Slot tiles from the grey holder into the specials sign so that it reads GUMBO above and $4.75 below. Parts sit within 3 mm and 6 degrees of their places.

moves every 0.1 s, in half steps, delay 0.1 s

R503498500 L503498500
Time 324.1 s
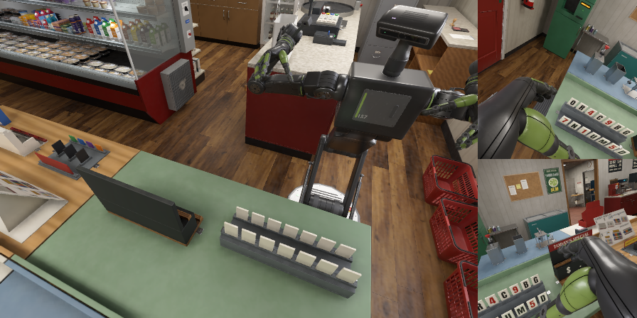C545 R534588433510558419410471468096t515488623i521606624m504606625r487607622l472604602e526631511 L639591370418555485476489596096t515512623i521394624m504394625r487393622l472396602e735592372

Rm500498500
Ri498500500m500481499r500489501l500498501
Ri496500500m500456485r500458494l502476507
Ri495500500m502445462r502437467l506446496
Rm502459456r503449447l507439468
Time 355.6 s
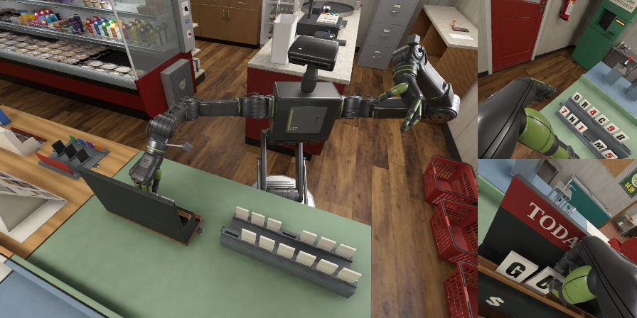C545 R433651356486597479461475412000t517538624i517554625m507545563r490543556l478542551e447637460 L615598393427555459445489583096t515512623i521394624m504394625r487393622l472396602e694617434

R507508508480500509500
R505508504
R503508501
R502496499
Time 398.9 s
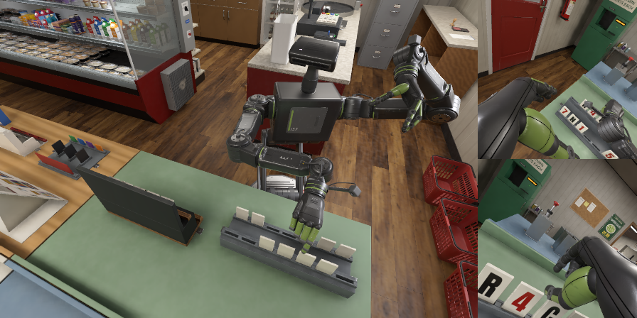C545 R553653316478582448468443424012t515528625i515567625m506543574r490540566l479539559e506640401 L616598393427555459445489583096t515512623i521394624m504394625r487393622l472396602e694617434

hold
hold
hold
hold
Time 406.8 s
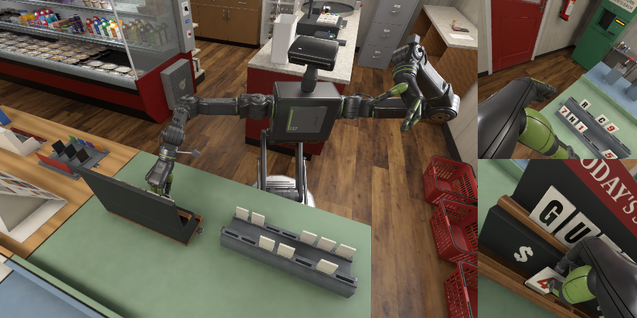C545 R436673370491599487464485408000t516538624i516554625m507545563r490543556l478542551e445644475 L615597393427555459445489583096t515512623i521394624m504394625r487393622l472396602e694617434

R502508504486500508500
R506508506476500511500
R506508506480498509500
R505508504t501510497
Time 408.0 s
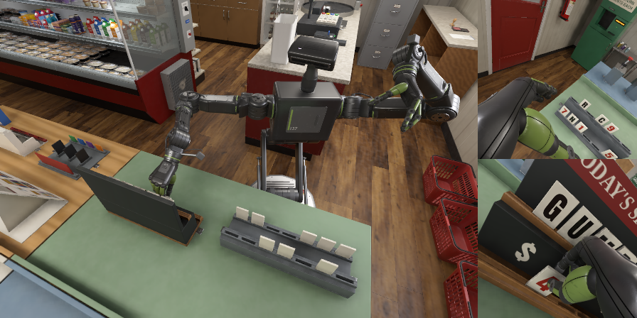C545 R436676371486595473466470411000t516539624i516555625m507545563r490543556l478542551e445643482 L615597393427555459445489583096t515512623i521394624m504394625r487393622l472396602e694617434

R501498502495500503500t501506498i501493498
R502498504489500506500t500502499i500498499
R502498504485500506500t500499500i500501500
R502498504483500507500t500497500i500503500
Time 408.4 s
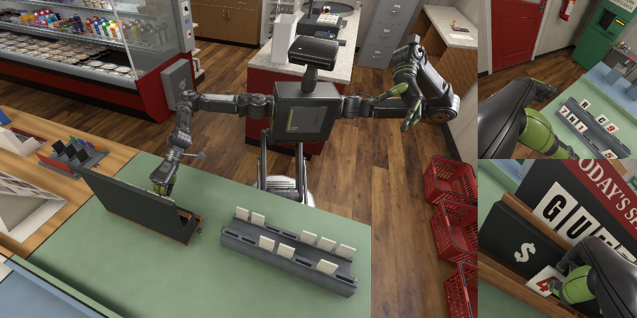C545 R436676371483593467466463413000t516538624i516556625m507545563r490543556l478542551e445642485 L615597393427555459445489583096t515512623i521394624m504394625r487393622l472396602e694617434

R502496504483500507500t500495500i499506500m500500501
R504490503485500506500t500490500i499510499m500501504r500498504l500499501
R505470504491500505500i499508500m500499504r500499504l501498505
R510448506t500495501m500499507r500498507l500498504
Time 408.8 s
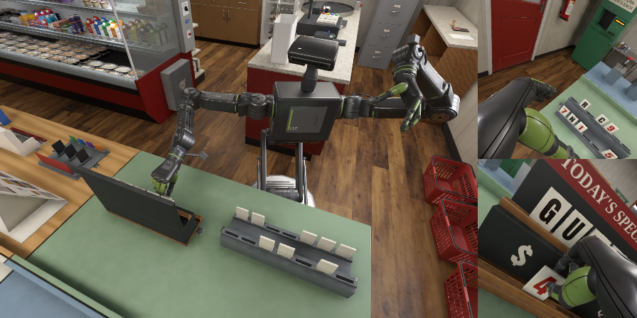C545 R436673371480588457468453418011t516529624i515565625m507545566r490541559l478541552e445641489 L615597393427555459445489583096t515512623i521394624m504394625r487393622l472396602e694617434

R522442504m500499504l501499506
R541450496m499501504r500499505
R568464484i500499500m500500502r500500502l501500504
R592478473497500499500m500500502r500500502l500500502
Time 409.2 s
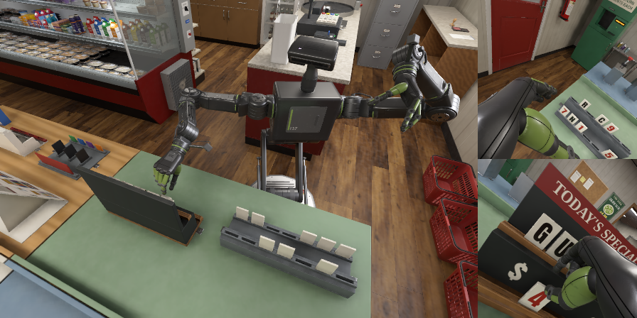C545 R445663371479588457468453418013t515528625i515567625m506544571r490540565l479539558e445642486 L615597394427555459445489583096t515512623i521394624m504394625r487393622l472396602e694617434

R603490467m500500502
R606496468498500501500m500500502
R606498468496500502500
R604500469m500500501
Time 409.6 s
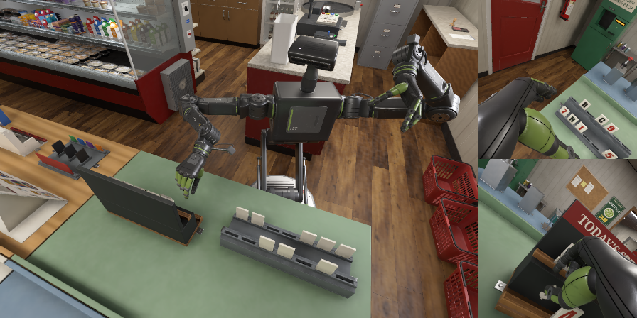C545 R467661364479587455468451419012t515528625i515566625m507544573r490540566l478539559e445644471 L615597393427555459445489583096t515512623i521394624m504394625r487393622l472396602e694617434

R603500467497500499500
R603500467e522512402
R604500469498500501500e530506400
R604500469
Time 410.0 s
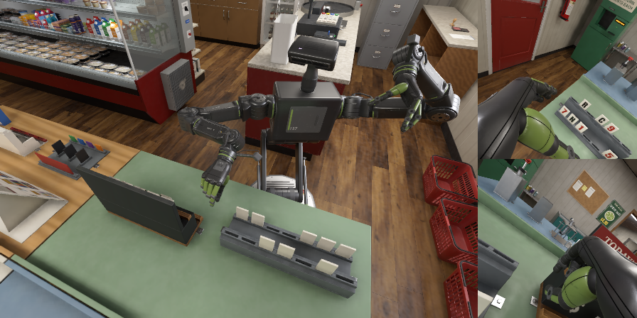C545 R490662357479586454468449420012t515528625i515566625m507544574r490540566l478539559e450647450 L615597393427555459445489583096t515512623i521394624m504394625r487393622l472396602e694617434

R604500469498500501500
R604500469497498499500
R602502470
R602502470498500501500e573502413
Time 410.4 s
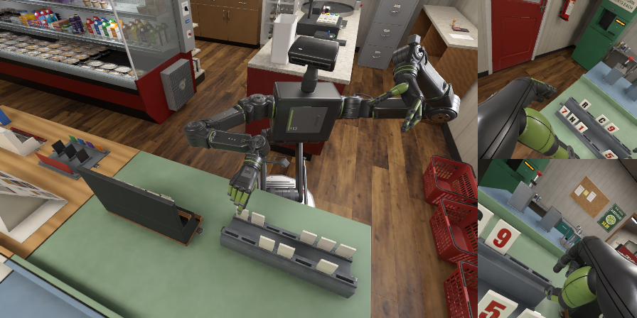C545 R512662350479585452469448420012t515528625i515566625m507544574r490540566l478539559e462650428 L615598393427555459445489583096t515512623i521394624m504394625r487393622l472396602e694617434

R603500472496500502500e581498418
R603498472496500500500e581500427
R602500470e585500434
R602496470497500499500
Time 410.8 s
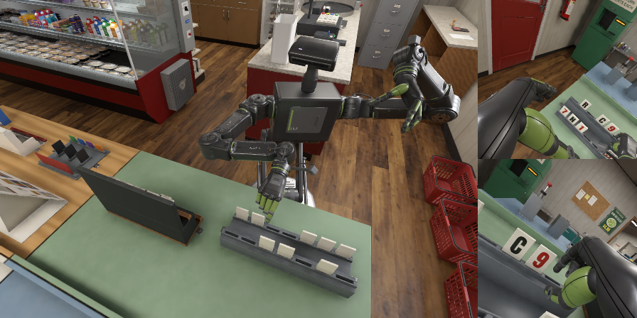C545 R535662343479584451469446421012t515528625i515566625m507544574r490540566l478539559e480649412 L615598393427555459445489583096t515512623i521394624m504394625r487393622l472396602e694618434

R600498471496500500500
R600502471
R600500471e599496465
R600500471497498499500e598492472
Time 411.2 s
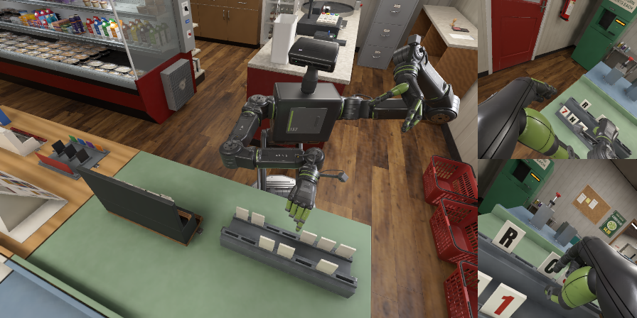C545 R558663337478584450469445422012t515528625i515566625m507544574r490540566l478539559e502649402 L615598393427555459445489583096t515512623i521394624m504394625r487393622l472396602e694617434

R600500471496498500500e598490479
R598504472496500500500
R598502470496500500500
R592510473e598492501
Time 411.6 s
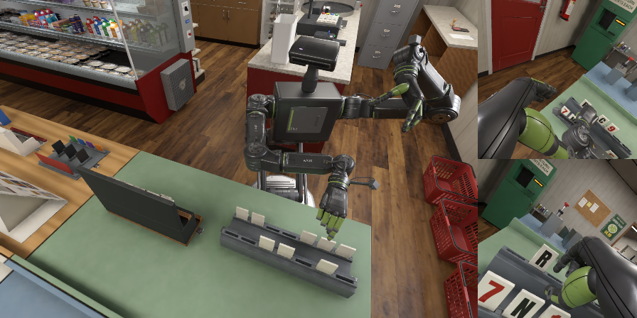C545 R580663330478582448469443424012t515528625i515566625m507544574r490540566l478539559e525648398 L616598393427555459445489583096t515512623i521394624m504394625r487393622l472396602e694617434

R570516478e574484506
R543514486e547492507
R517510493e522498504
Re505498502
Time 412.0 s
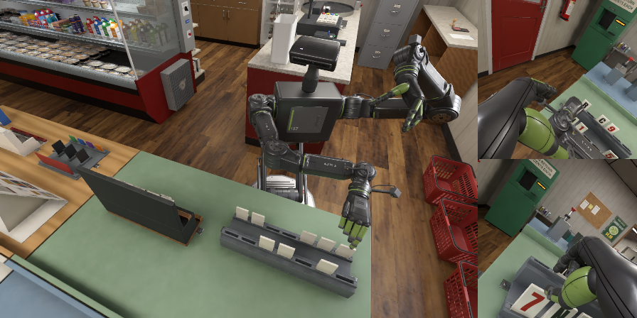C545 R592667326478582447469443424012t515528625i515566625m507544574r490540566l478539559e537646399 L616598393427555459445489583096t515512623i521394624m504394625r487393622l472396602e694617434

hold
hold
hold
hold
hold
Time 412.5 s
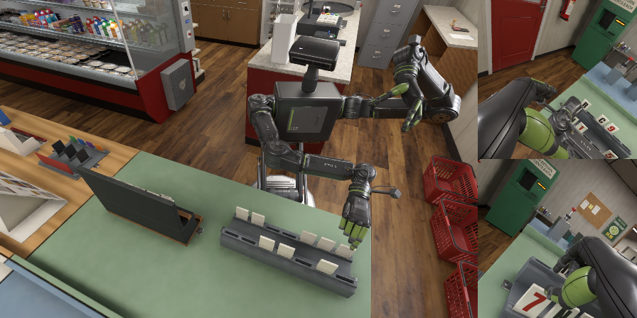C545 R591667326478582447469443424012t515528625i515566625m507544574r490540566l478539559e537646399 L616598393427555459445489583096t515512623i521394624m504394625r487393622l472396602e694617434

R496498505
hold
R496498502
R498498501
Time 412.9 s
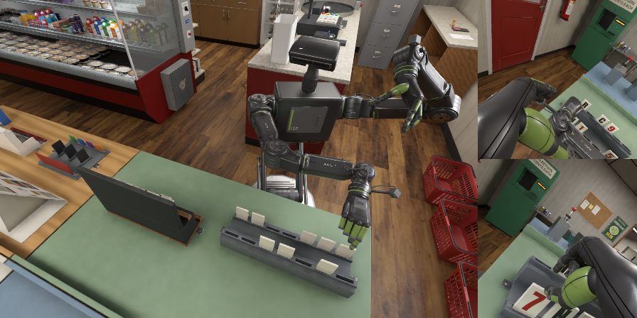C545 R591667326478582447469443424012t515528625i515566625m507544574r490540566l478539559e536646399 L615598393427555459445489583096t515512623i521394624m504394625r487393622l472396602e694617434

hold
R499504503
R497514504
R497526504
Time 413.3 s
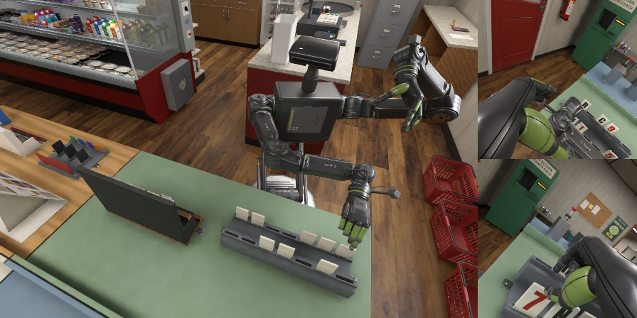C545 R591669327478582447469443424012t515528625i515566625m507544574r490540566l478539559e536647399 L616598393427555459445489583096t515512623i521394624m504394625r487393622l472396602e694617434

R496536502
R496536502t500503499i500497499
R496530502t500508498i501493498m500500499r500500498l501500499
R497518504t500502500i500498500m500500501r501500500l501500500
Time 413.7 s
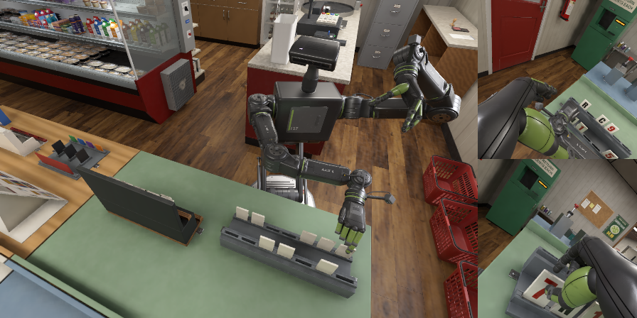C545 R591676326478582447469443424008t516531624i515563625m507544574r490540566l479539559e536651400 L615598393427555459445489583096t515512623i521394624m504394625r487393622l472396602e694617434

Rt500504499i500497499m500500499r500500499l500500499
Rt500507498i501494498m500500497r500500497l500500497
R496498502t499500500i500501500m499500500r500500501l500500501
Rt500502500i500499500m499500500r500501500l501500500
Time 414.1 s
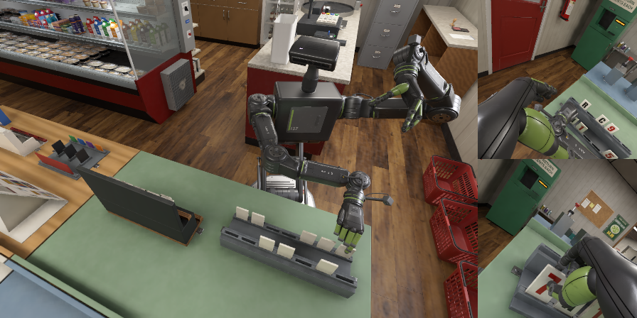C545 R591678327478582447469443424001t515536623i516559623m506544572r490540564l479539557e536652400 L616598393427555459445489583096t515512623i521394624m504394625r487393622l472396602e694617434

Rt500505499i500495499m500500497r500501498l500501498
Rt501507498i501493498m500500497r500500497l501500497
Rt501506498i501494498m500500497r500500497l500500498
Rt501506498i501495499m500500497r500500497l500500498
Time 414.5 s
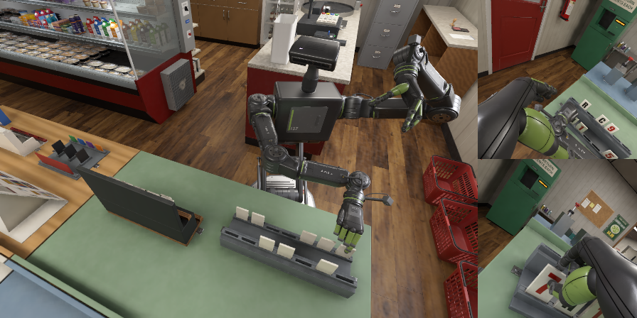C545 R591678327478582447469443424000t515537623i516557623m506544570r490540562l479540556e536652400 L616598393427555459445489583096t515512623i521394624m504394625r487393622l472396602e694617434

R498492501l500500498
R498470501m500500497r500500497l501501498
R498444501t500506498i500494498m500500497r500501497l500501498
R499418503t500507498m500500497l500501498
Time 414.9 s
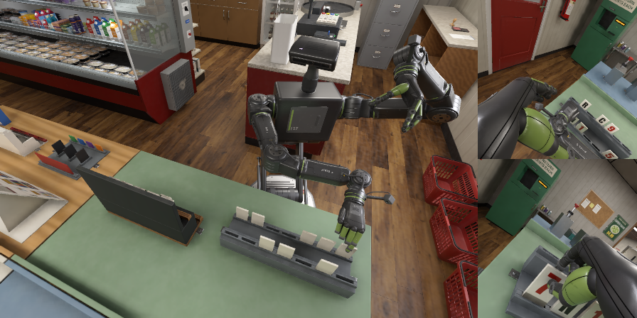C545 R591670327478582447469443424000t515538622i516556623m506544565r490541558l479541553e536649399 L616598393427555459445489583096t515512623i521394624m504394625r487393622l472396602e694617434

R497404504m500500497l500501498e500436500 Le500502500
R486414508499500498500m500501498r499501498e487428500
R469434514t501505499i501495499l500501499
R439458526r500501499
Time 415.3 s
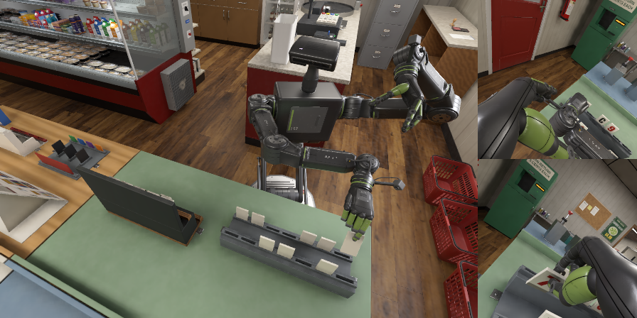C545 R588655328478582447469443424000t515539622i516556624m506545563r490542556l478542551e532637399 L616598393427555459445489583096t515512623i521394624m504394625r487393622l472396602e694617434

R415476537i501494498
R401490544502502499500t501506498i501493498e402494503
R400498547t501507498
R400502547502502499500
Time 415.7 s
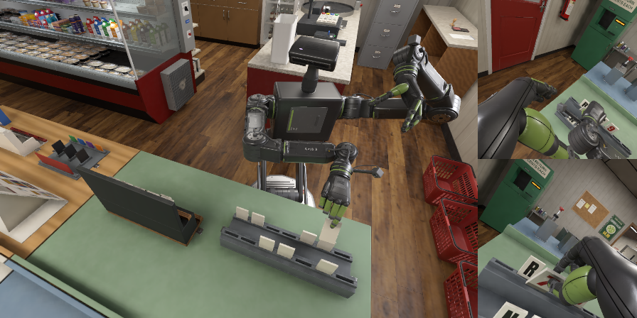C545 R568652336479582447468443424000t515539623i517555624m506545563r490542556l478542551e511636400 L615598393427555459445489583096t515512623i521394624m504394625r487393622l472396602e694617434

R401504544
R399506545503502501500e402510530
R399506545503502501500t501507498i501493497e404504538
R399504545502502499500e407504546
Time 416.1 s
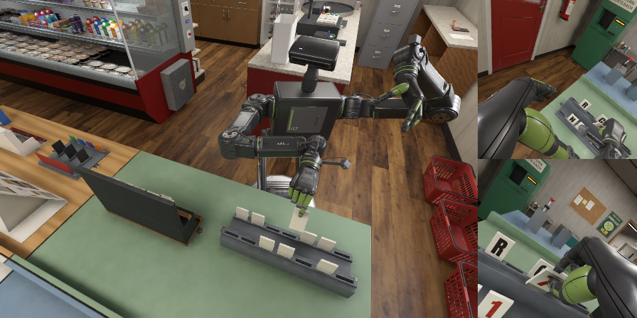C545 R547653346478583448468444424000t516539623i516555624m506545563r490542556l478542551e490638406 L615597393427555459445489583096t515512623i521394624m504394625r487393622l472396602e694617434

R399504545502502499500e410508553
R402502546502502499500e414508560
R402504546e413512570
R401504544503502501500e419508578
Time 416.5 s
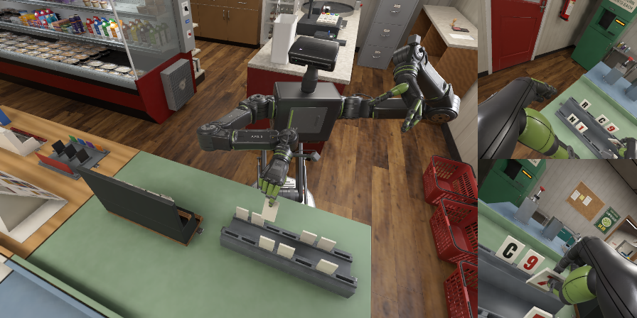C545 R525654355479583449467445424000t515539623i516555624m506545563r490542556l478542551e470640420 L615598393427555459445489583096t515512623i521394624m504394625r487393622l472396602e694617434

R401504544e420506588
R402506546502502499500
R402500546502502499500
R403508543
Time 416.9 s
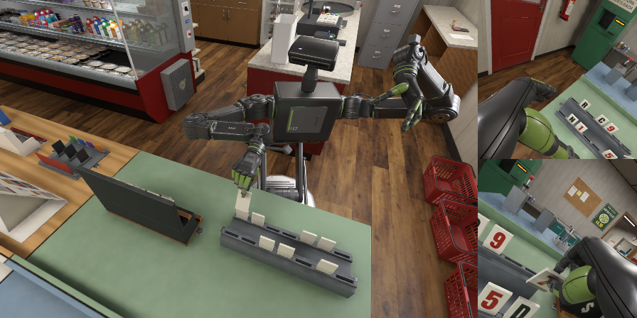C545 R503656364478584451465446423000t516539623i516555624m506545563r490542556l478542551e453642441 L615598393427555459445489583096t515512623i521394624m504394625r487393622l472396602e694617434

R402506541
R402510541
R402512541
R401514540
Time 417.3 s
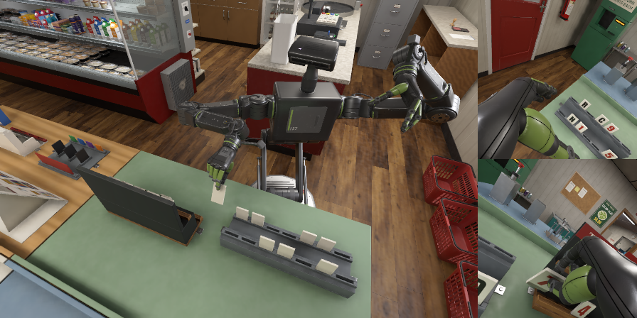C545 R482659373478585451465447423000t516539623i516555624m506545563r490542556l478542551e445644469 L615597393427555459445489583096t515512623i521394624m504394625r487393622l472396602e694617434

R400514538
R402514537
R402514537
R400514533504500500500
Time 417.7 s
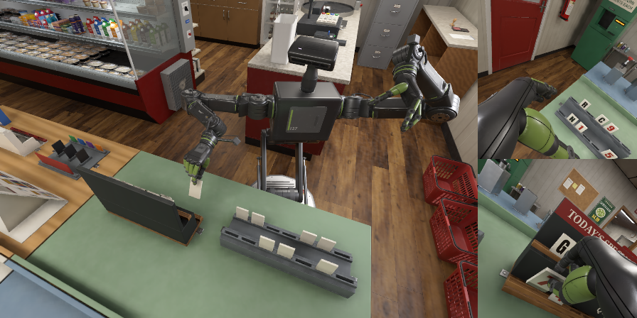C545 R459662381478585451465447423000t516539623i516555624m506545563r490542556l478542551e446643494 L615597393427555459445489583096t515512623i521394624m504394625r487393622l472396602e694617434

R400512529510500497500e515496553
R400508522519502492500e509494525
R401506515528502489500e500490500
R406506507532500487500e494490472
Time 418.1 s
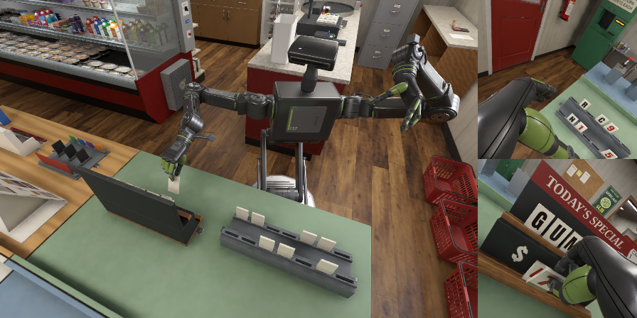C545 R437665386482592464462460417000t515539623i516555624m506545563r490542556l478542551e448641500 L615597394427555459445489583096t515512623i521394624m504394625r487393622l472396602e694617434

R418506499532500487500e489498454
R431510485527500490500
R442512472519500492500
R460514465515500494500
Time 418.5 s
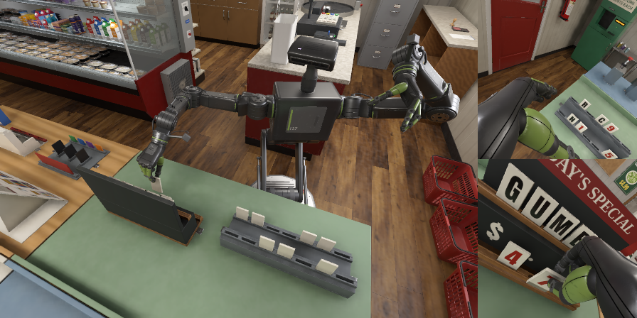C545 R421668384491598483460480410000t515539623i516555624m506545563r490542556l478542551e445641489 L615597393427555459445489583096t515512623i521394624m504394625r487393622l472396602e694617434

R480512463512500496500
R492506477
hold
R501496502
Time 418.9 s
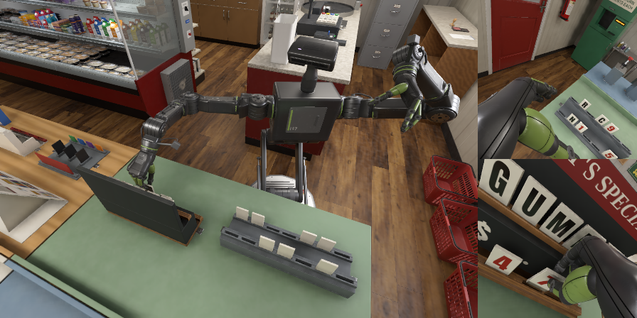C545 R418670379493599488460486410000t515539623i516555624m506545563r490542556l478542551e445642481 L615598393427555459445489583096t515512623i521394624m504394625r487393622l472396602e694618434

hold
hold
R502498499
R504498498
R505498497
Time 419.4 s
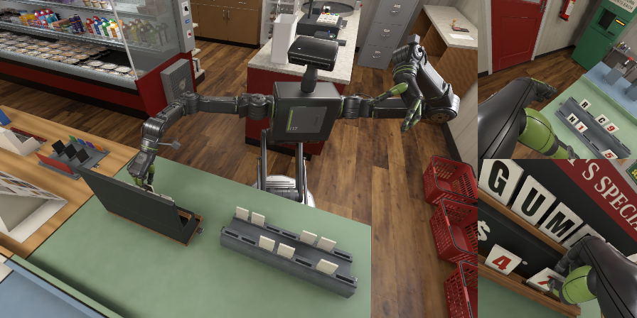C545 R418670379493599488460486410000t515539623i516555624m506545563r490542556l478542551e445642481 L615597393427555459445489583096t515512623i521394624m504394625r487393622l472396602e694618434

hold
hold
hold
R505498502
R508500502497500499500
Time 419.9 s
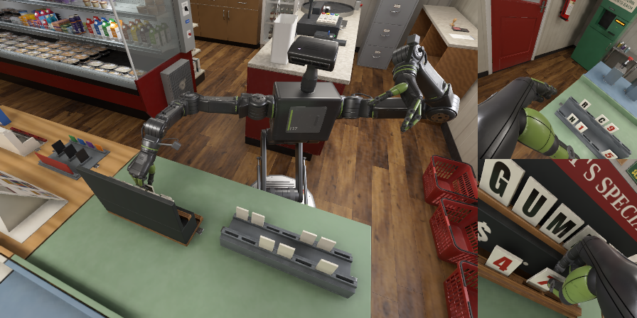C545 R419670379493599488460486410000t515539623i516555624m506545563r490542556l478542551e445642481 L615597393427555459445489583096t515512623i521394624m504394625r487393622l472396602e694618434

R509502504
R504504503497500499500
R498508501
R497508499
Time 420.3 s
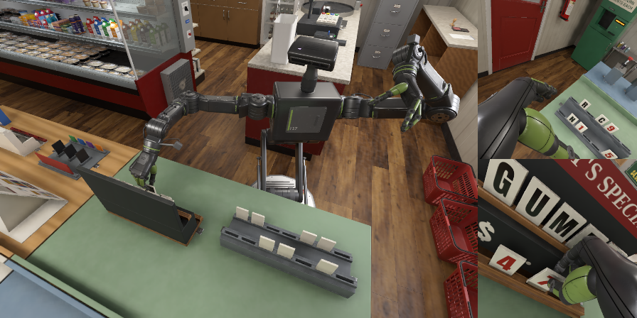C545 R419672379493599486459484410000t515539623i516555624m506545563r490542556l478542551e445642482 L615597393427555459445489583096t515512623i521394624m504394625r487393622l472396602e694618434

R496506497
R498506496498500501500
R501508497491500505500
R502506499486500508500
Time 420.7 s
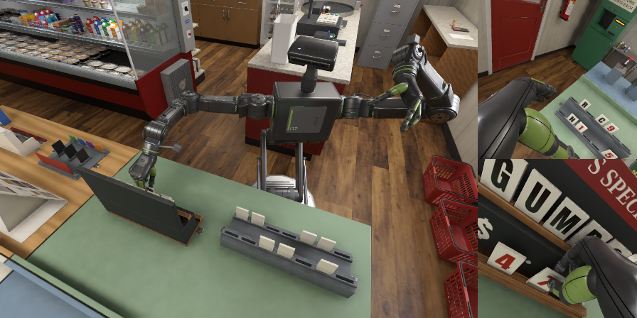C545 R418674378492598483460481410000t516539623i516555624m506545563r490542556l478542551e445642483 L615597393427555459445489583096t515512623i521394624m504394625r487393622l472396602e694618434

R503506501485500506500
R502506499485500506500
R502508499
R502508499
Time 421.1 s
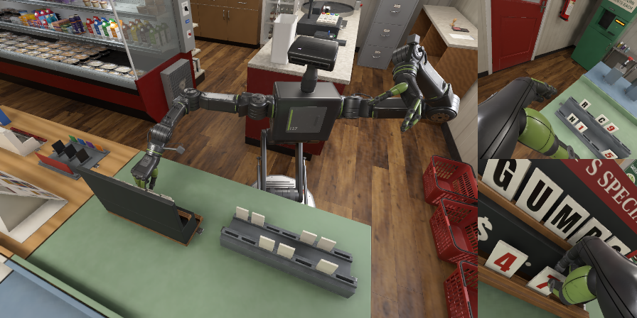C545 R418676378488596474460472413000t516539623i516556624m506545563r490542556l478542551e445641488 L615597394427555459445489583096t515512623i521394624m504394625r487393622l472396602e694618434

hold
R502498499
hold
R502498499
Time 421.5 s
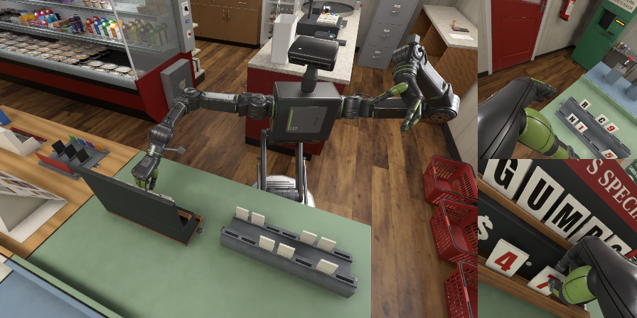C545 R418676378488596474460472413000t515539623i516556624m506545563r490542556l478542551e445641487 L615597393427555459445489583096t515512623i521394624m504394625r487393622l472396602e694617434

hold
hold
hold
R501498502495500503500t501505499i501493498
R502498504489500506500t500502499i500497499
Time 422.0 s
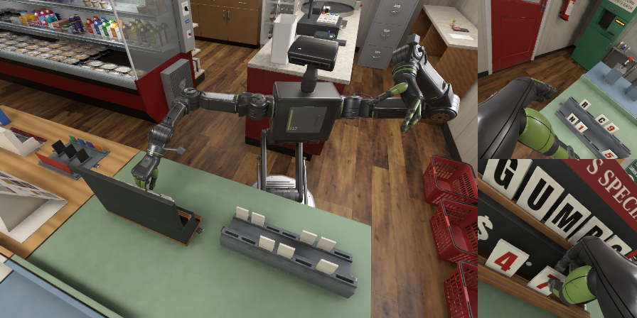C545 R418676378488595473461470413000t515539623i516556624m506545563r490542556l478542551e445641488 L615597393427555459445489583096t515512623i521394624m504394625r487393622l472396602e694617434

R503498505483500507500t500499500i500501500
R503498505481500508500t500497500i500503500
R502494504483500507500t500495500i500505500
R504488503485500506500t500491500i499507500m500501503r500498503l500500502
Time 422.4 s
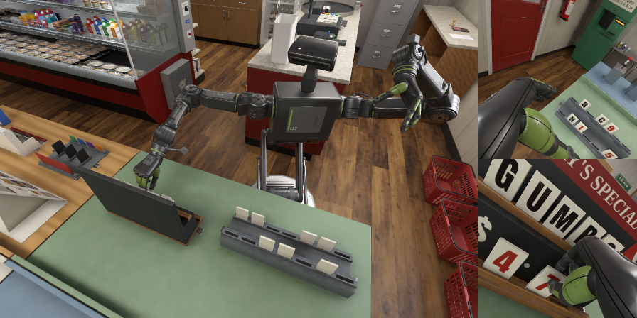C545 R418676378483591461462458418001t515536623i516559624m506545563r490542556l478542551e446640493 L615597394427555459445489583096t515512623i521394624m504394625r487393622l472396602e694617434

R507468505t500492501i499506501m500499507r500498506l501498505
R510448506m500499504r500498506l501497505
R524442503m500499506r500500503l501498505
R544450497m500499505r500500502l500500503
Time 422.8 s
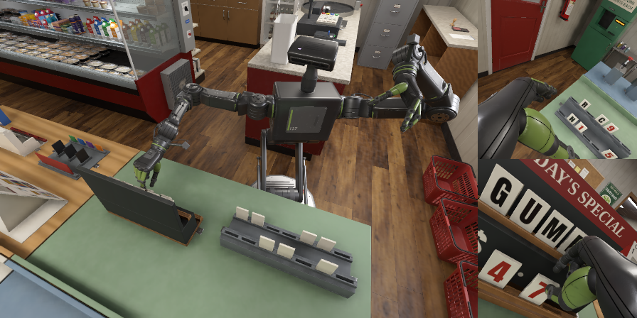C545 R422665379482589458463454419012t515528624i515566625m506544570r490540562l479539557e447639496 L615597394427555459445489583096t515512623i521394624m504394625r487393622l472396602e694618434

R572464486498498501500r500500502l500500502
R596480476m500500502l500500502
R607492472m500500502r500500502
R609496471498498501500r500500502
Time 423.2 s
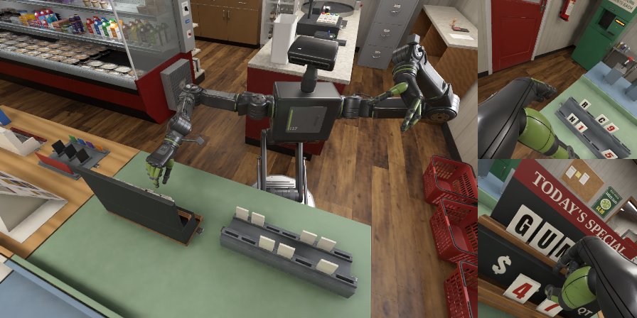C545 R439662375482588457464453419012t515528624i515566625m506543573r490540564l479539559e446640492 L615597394427555459445489583096t515512623i521394624m504394625r487393622l472396602e694618434

R607500472
R608502473
R608500473
R607500472500498500500
